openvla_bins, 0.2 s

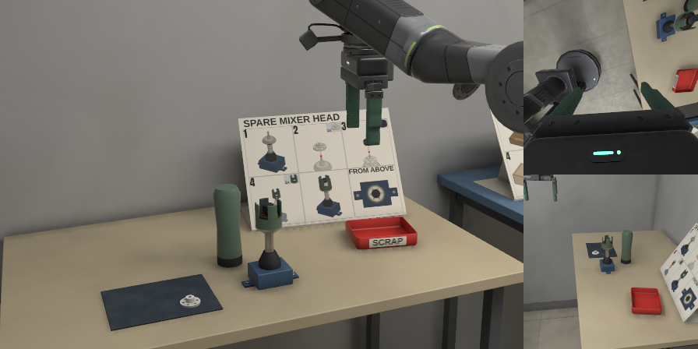R 162 -74 1086, 3 96 29, -12 -29 95, 110. Base. Camera 645, -3 -96 -29

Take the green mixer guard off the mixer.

127 128 129 128 128 128 255 148 99 128
